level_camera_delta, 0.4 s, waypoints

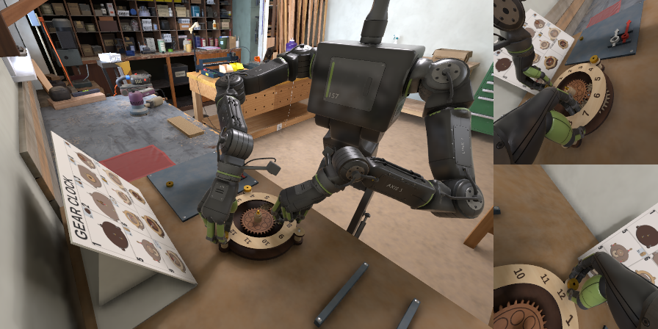R -49 454 385, 0 100 1, -42 1 -91, 17, tips 15 31 124, 24 62 125, 6 63 125, -10 42 57, -22 42 52. L 127 467 449, -2 100 0, 100 2 -5, 26, tips 15 -26 124, 24 -67 125, 6 -68 125, -10 -43 56, -22 -42 51. Base. Camera 1362, 1 54 84, 100 -2 0

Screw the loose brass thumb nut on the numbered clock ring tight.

R499500500500593500485t502516495i499494498m500492496r500500500l500500500 L500500500500500500485t501484496i499507498m500508497r500500500l500500500 B500500500
